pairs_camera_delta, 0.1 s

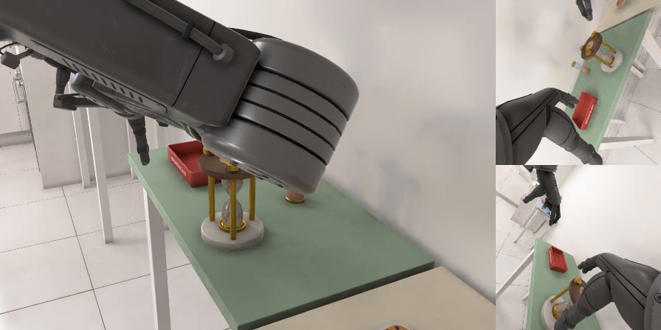R -145 -44 778, 9 73 68, 15 -68 71, 81, tips 13 -11 103, 20 89 104, 6 90 105, -9 34 56, -18 32 51. L -316 -127 969, -5 72 69, -99 5 -12, 81, tips 13 11 103, 20 -89 104, 5 -89 105, -8 -34 56, -18 -32 50. Base. Camera 533, 1 -91 -42

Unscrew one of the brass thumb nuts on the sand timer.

R: position x=+0 y=-3 z=+12 rotation rx=-0.6 ry=+0.0 rz=+0.0 thumb thumb_x=+0 thumb_y=+0 thumb_z=+0 index index_x=+0 index_y=+0 index_z=+0 middle middle_x=+0 middle_y=+0 middle_z=+0 ring ring_x=+0 ring_y=+0 ring_z=+0 little little_x=-1 little_y=+0 little_z=+0 | L: position x=+0 y=+0 z=+13 rotation rx=-0.7 ry=+0.0 rz=+0.0 thumb thumb_x=+0 thumb_y=+0 thumb_z=+0 index index_x=+0 index_y=+0 index_z=+0 middle middle_x=+0 middle_y=+0 middle_z=+0 ring ring_x=+0 ring_y=-1 ring_z=-1 little little_x=+0 little_y=+0 little_z=+0 | base forward=+44 left=+10 turn_left=-0.6
